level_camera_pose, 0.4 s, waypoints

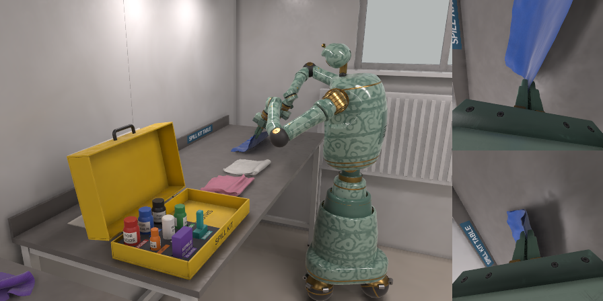R 289 562 2355, -43 88 20, 79 48 -39, 2. L 161 563 2092, -42 88 20, 80 47 -38, 2. Base. Camera 667, 0 30 96, 100 1 0
R572640839457588520579548461002 L540641773458588520580547462002 B500500500

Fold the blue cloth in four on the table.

R580648835457588520579548461001 L548648769458588520580547462000
